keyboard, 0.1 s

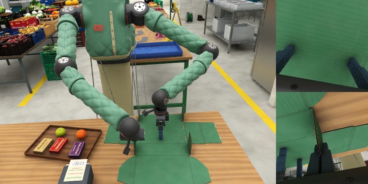R -59 708 808, 3 81 59, -100 0 6, 2. L 81 763 933, 0 100 0, 6 0 100, 110. Base. Camera 778, -3 48 88, 100 6 0

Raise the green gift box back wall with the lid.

R> a1 r3 w6
